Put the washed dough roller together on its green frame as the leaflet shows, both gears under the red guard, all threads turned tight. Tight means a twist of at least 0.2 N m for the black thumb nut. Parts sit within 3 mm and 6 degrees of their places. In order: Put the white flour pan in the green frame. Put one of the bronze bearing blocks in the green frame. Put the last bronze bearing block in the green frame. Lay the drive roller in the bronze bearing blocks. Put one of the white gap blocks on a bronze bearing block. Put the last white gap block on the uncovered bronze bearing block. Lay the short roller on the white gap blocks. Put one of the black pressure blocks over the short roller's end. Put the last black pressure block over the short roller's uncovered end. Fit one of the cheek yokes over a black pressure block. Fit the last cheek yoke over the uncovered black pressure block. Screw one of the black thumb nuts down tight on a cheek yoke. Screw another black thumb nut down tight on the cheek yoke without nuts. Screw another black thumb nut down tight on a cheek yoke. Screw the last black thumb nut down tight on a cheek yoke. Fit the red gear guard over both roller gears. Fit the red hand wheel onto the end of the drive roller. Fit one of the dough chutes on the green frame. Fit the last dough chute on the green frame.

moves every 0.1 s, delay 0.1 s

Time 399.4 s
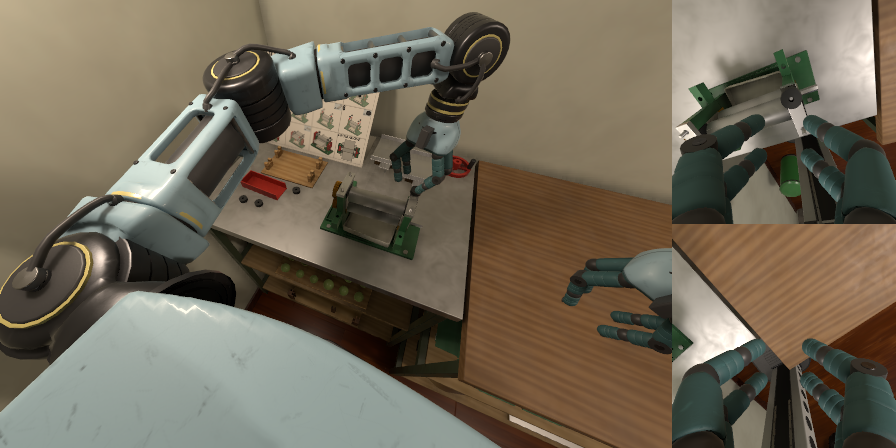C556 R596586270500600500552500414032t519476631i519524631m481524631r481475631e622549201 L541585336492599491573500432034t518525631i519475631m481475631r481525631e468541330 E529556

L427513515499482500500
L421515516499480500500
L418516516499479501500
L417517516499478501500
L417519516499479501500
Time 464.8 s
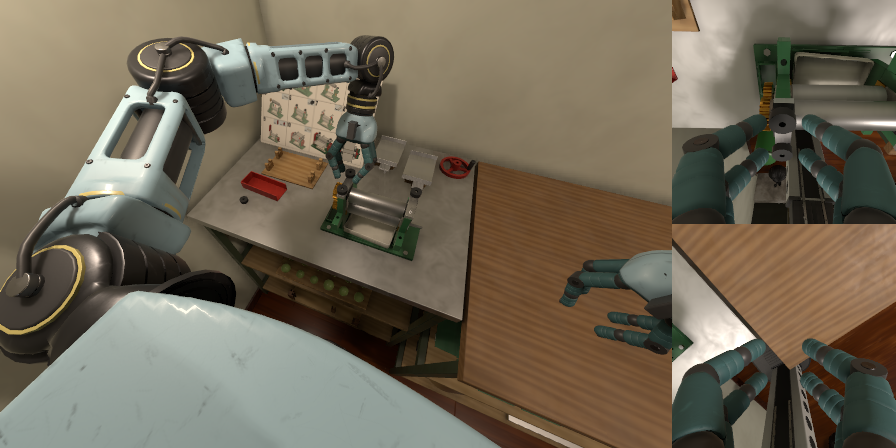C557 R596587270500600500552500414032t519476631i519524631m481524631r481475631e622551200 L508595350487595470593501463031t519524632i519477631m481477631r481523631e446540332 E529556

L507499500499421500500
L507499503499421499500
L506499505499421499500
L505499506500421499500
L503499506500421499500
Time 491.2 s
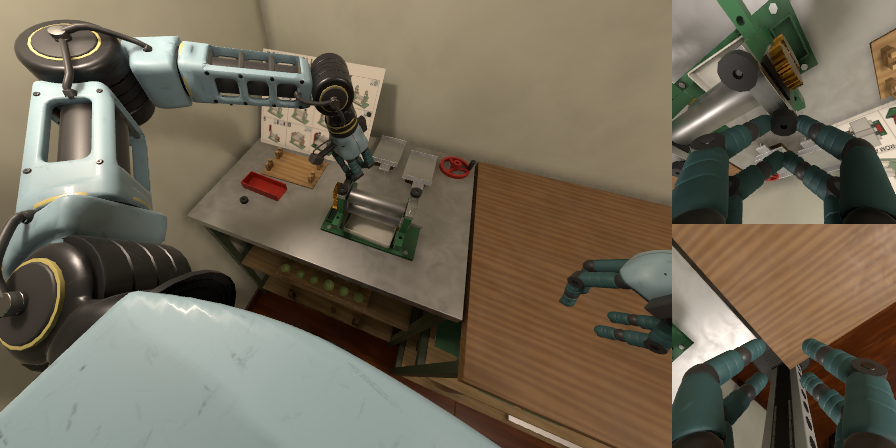C557 R596587270500600500552500414032t519476631i519524631m481524631r481475631e622551200 L513597356527595515451500587017t519516630i519483630m481495626r481504626e425534325 E529556

L499499490501580499500
L497499490500580499500m500526481r500474481
L495499491500581499500
L493499492500581499500
L492499493500581499500e537503510
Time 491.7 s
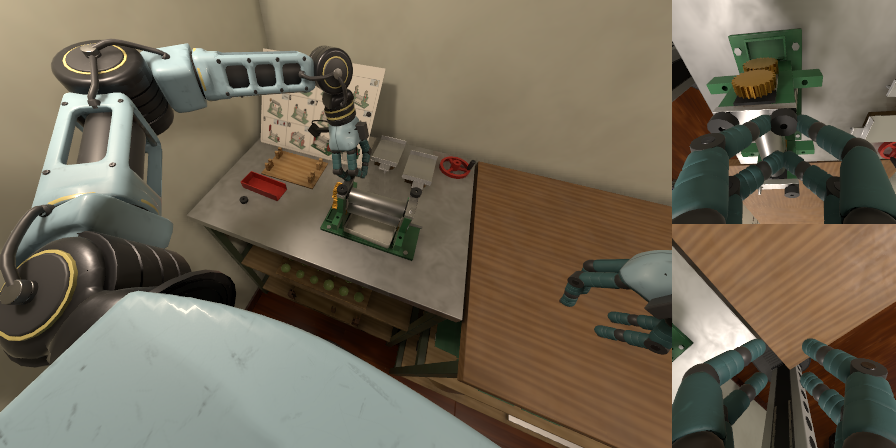C556 R596587270500600500552500414032t519476631i519524631m481524631r481475631e622551201 L512597352526595482555501583017t519516630i519483631m481495626r481504627e429539328 E529556

L491499495500581499500e538500508
L490499497500580499500
L490499499500577500500
L492499500500563500500
L494499500500547500500
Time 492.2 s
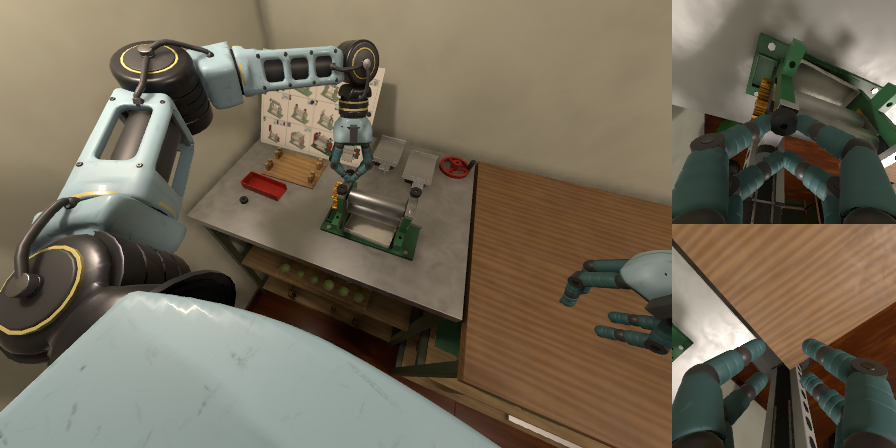C556 R596587270500600500552500414032t519476631i519524631m481524631r481475631e622551201 L508597350497595468599500489017t519516630i519483630m481495626r481504627e442540332 E529556

L495499500500534500500
L496499500500527500500
L496499501500524500500
L497499501500523500500t499474487i501539475m500526482
L497499501500523500500
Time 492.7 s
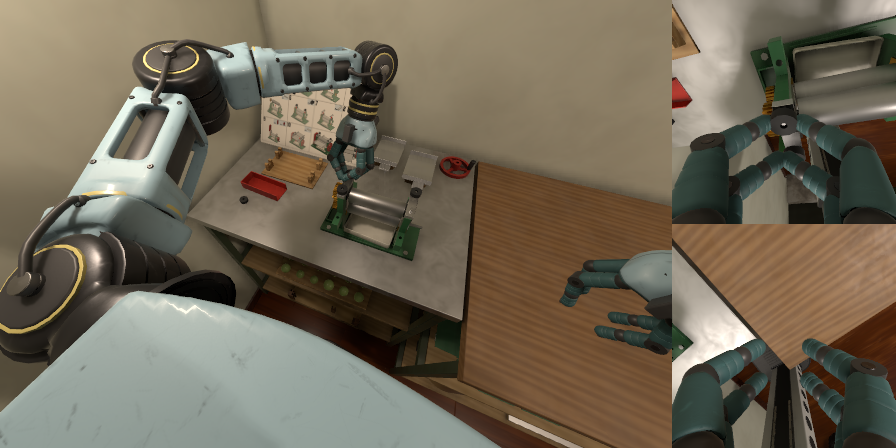C557 R596587270500600500552500414032t519476631i519524631m481524631r481475631e622551200 L507597350481595474580500440017t520516630i519483631m481495626r481504627e448540332 E529556

L497499501500523500500
L497499501500523500500
L497499501500522500500
L498499501500519500500
L498499500500514500500
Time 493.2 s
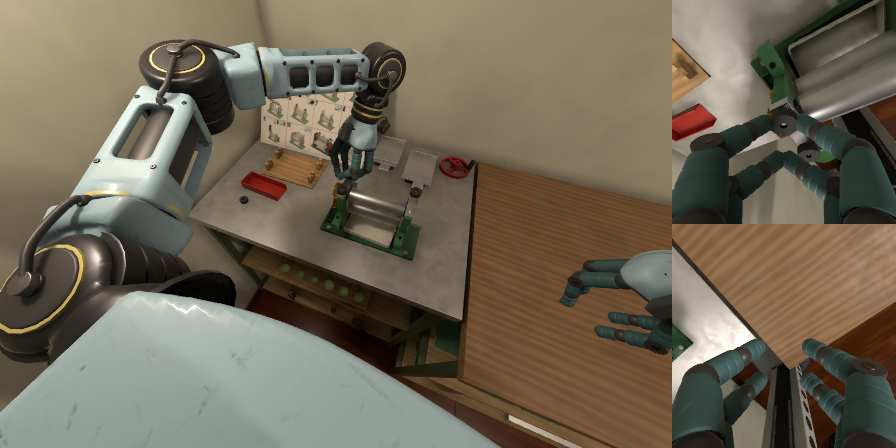C556 R596587270500600500552500414032t519476631i519524631m481524631r481475631e622551201 L506597351473594481558500419017t520516630i519483631m481495626r481504627e450540332 E529556

L498499500500511499500
L498499500500509499500i501539475m500525483r500475482
L498499500500509499500i501539475e503496500
L498499500500508500500i501539475
L499499500500508500500t498475488i502539475
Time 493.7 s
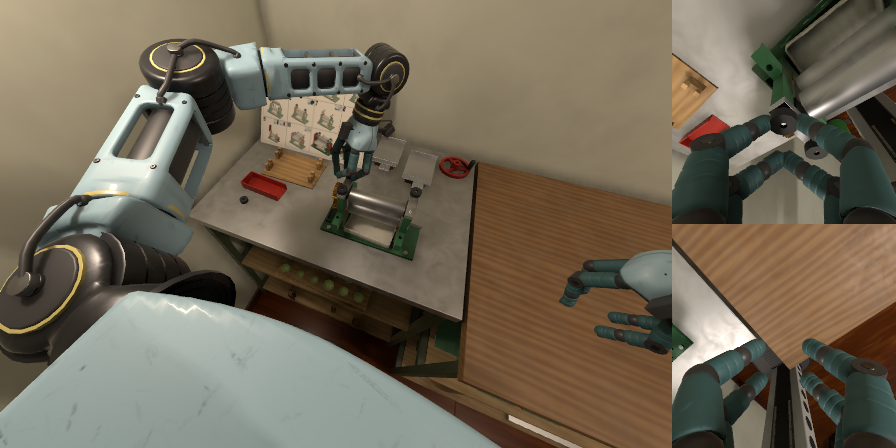C556 R596587270500600500552500414032t519476631i519524631m481524631r481475631e622551201 L505597352471595485545500411017t520516630i519483631m481495626r481504627e450540332 E529556

L499500499500499500500i502539475
Li502539475
Li502539475
Li502539475
Li502539475
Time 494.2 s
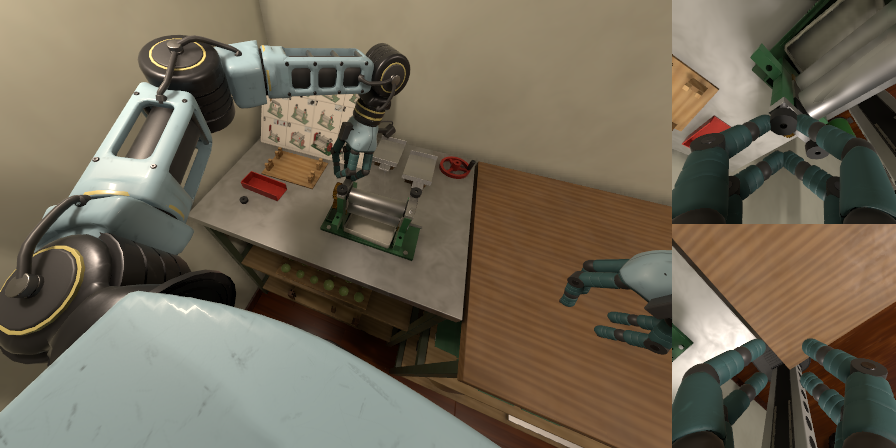C556 R596587270500600500552500414032t519476631i519524631m481524631r481475631e622551201 L505597352471594485544500410017t519516630i519483631m481495626r481504627e450539332 E529556

Li502539475
L498499500500505500500i502539474
L498498500500508499500i502539474
Li502539474
L498499500500505499500i502539474
Li502539474
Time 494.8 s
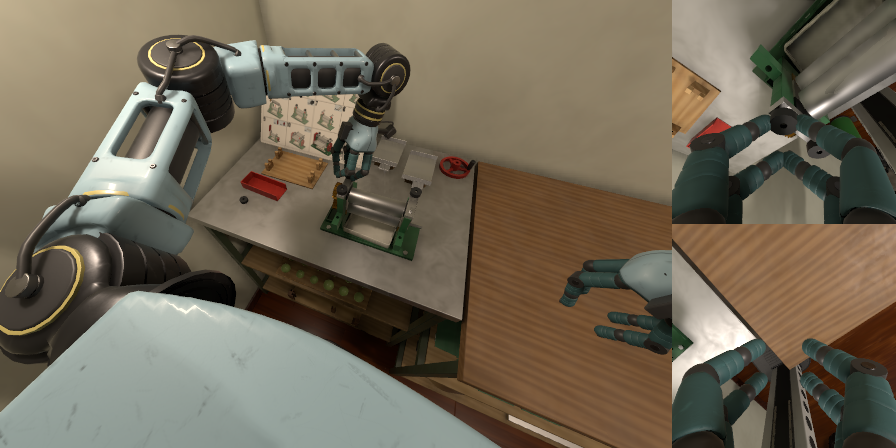C556 R596587270500600500552500414032t519476631i519524631m481524631r481475631e622551201 L505597352470595486541500409017t519516630i519483631m481495626r481504627e450539332 E529556

Li502540474
Li502540474
Li503540474
Lt499479491i502533481m500521487r500479486
Lt500492498i501514495m500508496r500492496
L498499499t500501500i500499500m500499500r500501500
Lt500503500i500497500m500497500r500503500
Lt499504500i500495500m500496500r500504500
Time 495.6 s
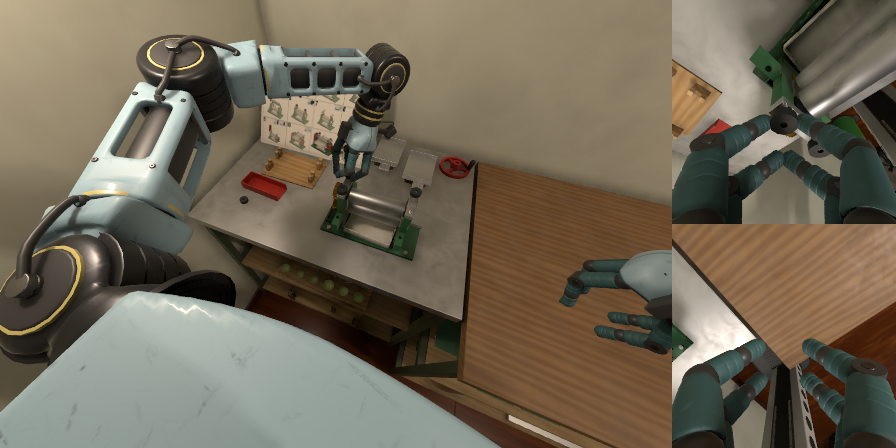C556 R596587270500600500552500414032t519476631i519524631m481524631r481475631e622551201 L505597352470595487539500408021t520518630i519481631m481493627r481506627e450539332 E529556

Lt499507500i500494500m500489502r500512502
Lt499507500m500487503r500514503
Lt499502500i500498500m500488503r500513503
Lm500492502
Lt500499501r500505502
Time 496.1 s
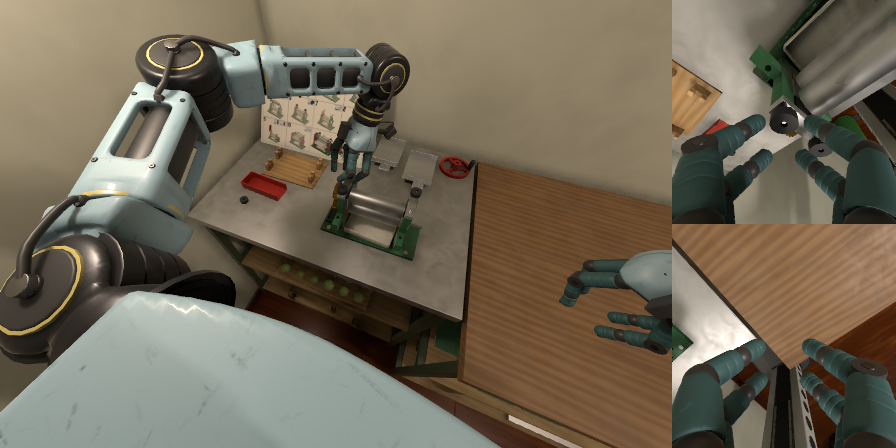C556 R596587270500600500552500414032t519476631i519524631m481524631r481475631e622551201 L505597352470595487538499408033t519525630i519475631m481480630r481520630e450539332 E529556

L499499499m500497501r500503501
L499497499
L499495499
L499491499
L499486499
L499482500
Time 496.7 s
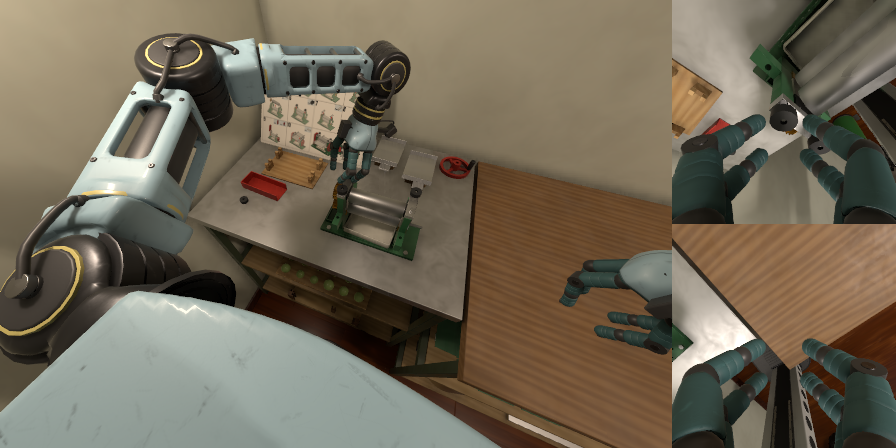C556 R596587270500600500552500414032t519476631i519524631m481524631r481475631e622551201 L505596352470595487538499407033t519524631i519475631m481476631r481524631e450538332 E529556

L499480500
L499484499e503490498
hold
L499496499
hold
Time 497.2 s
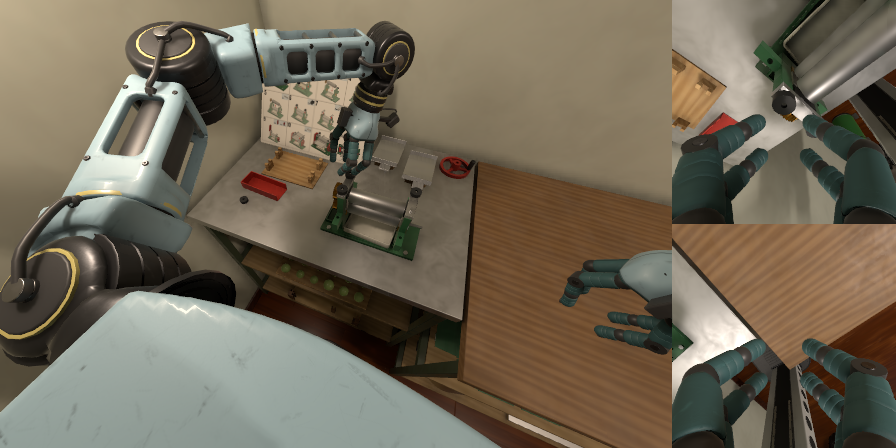C556 R596587270500600500552500414032t519476631i519524631m481524631r481475631e622551201 L505590352471595487538500408033t519524631i519475631m481476631r481524631e450535331 E529556

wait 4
L498500499
hold
hold
hold
L497491500t500501500i500499500m500499500r500501500e501492498
L494485500500498500500e499488497
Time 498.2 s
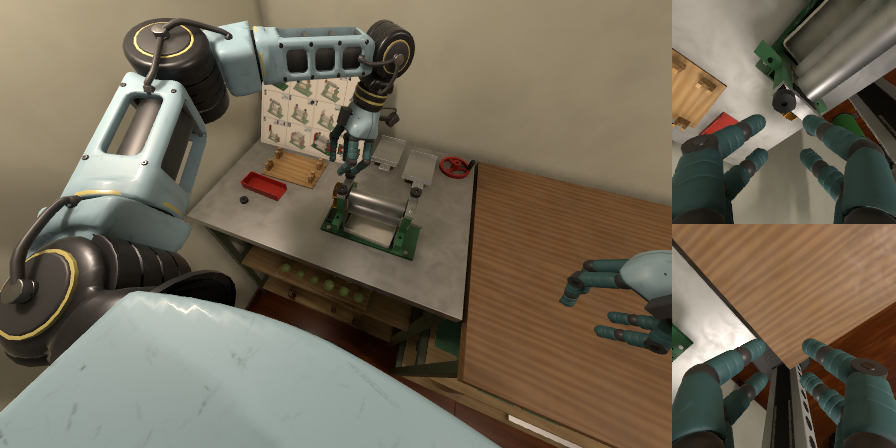C556 R596587270500600500552500414032t519476631i519524631m481524631r481475631e622551201 L505589352470595487538499408033t519524631i519475631m481476631r481524631e450535331 E529556

L484490501500492500500e489490497
L471502502500486500500m500499500
L455517505500478500500
L442527507500472500500
L432533509500467501500
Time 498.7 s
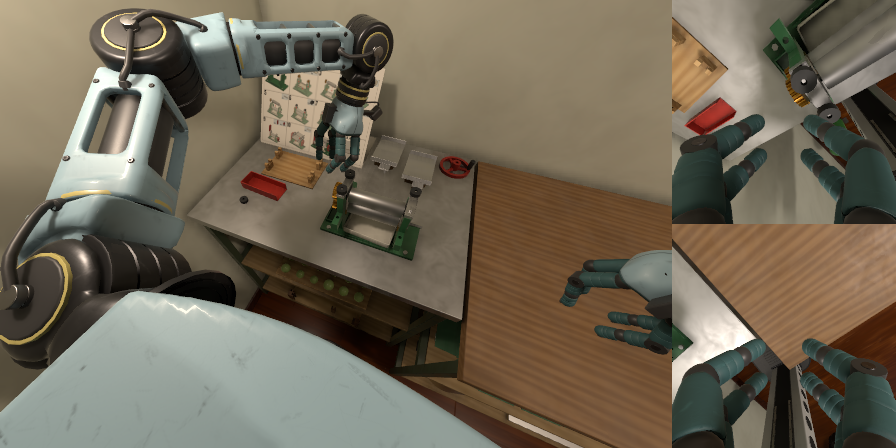C556 R596587270500600500552500414032t519476631i519524631m481524631r481475631e622551201 L498588353472595484549500413034t519525631i519475631m481475631r481525631e443533330 E529556

L427536509500464501500
L425538508500463501500
L425538508500462500500
L424539508500462500500
L424539508500462501500
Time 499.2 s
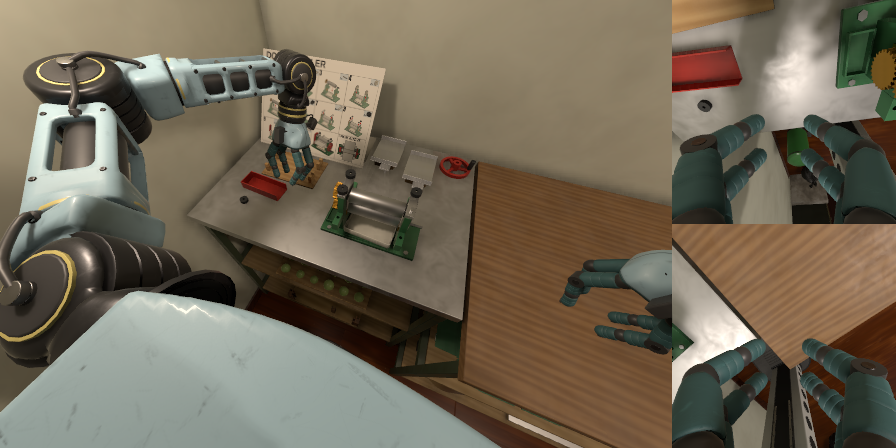C556 R596587270500600500552500414032t519476631i519524631m481524631r481475631e623551201 L470602357483595473584500446035t519525631i519475631m481475631r481525631e420541325 E529556

L424538508500462501500
L425537507500463501500
L431535506500465501500
L438531505500469501500
L451524504500476501500
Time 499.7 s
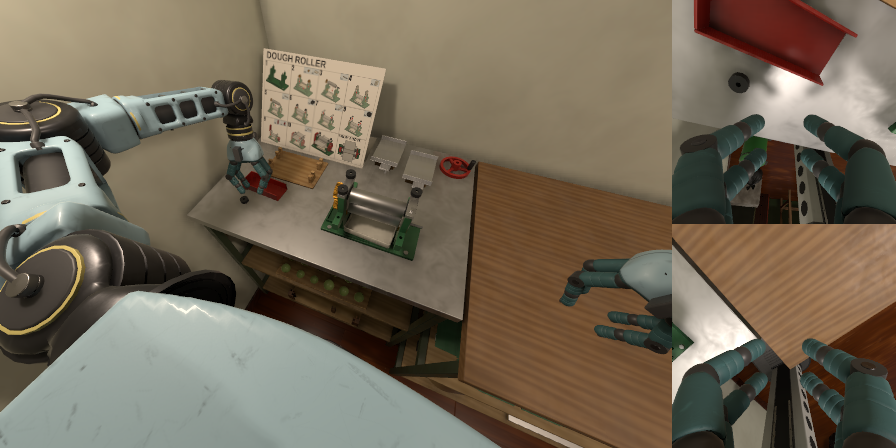C556 R596587270500600500552500414032t519476631i519524631m481524631r481475631e623551201 L439619360500594467600500499035t519525631i519475631m481475631r481525631e404549314 E529556

L464517503500483501500
L478510502501490501500
hold
hold
hold
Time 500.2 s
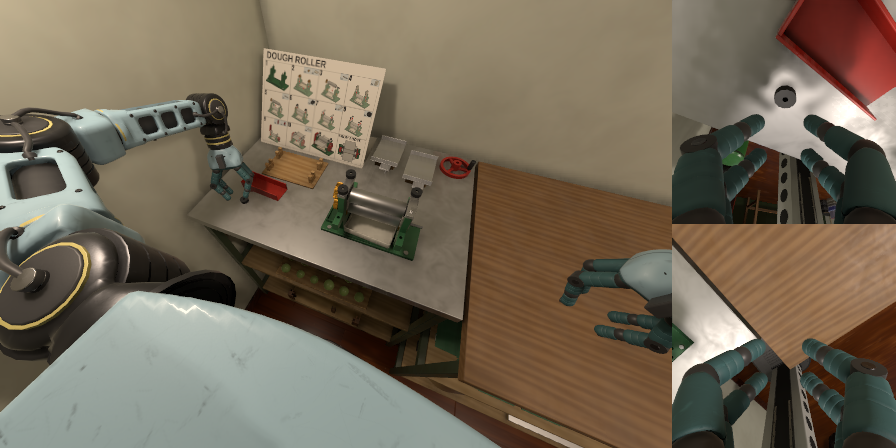C556 R597587270500600500552500414032t519476631i519524631m481524631r481475631e623551201 L428625362506594467598500519035t519525631i519475631m481475631r481525631e400551310 E529556

hold
hold
hold
L501499499
L502499498
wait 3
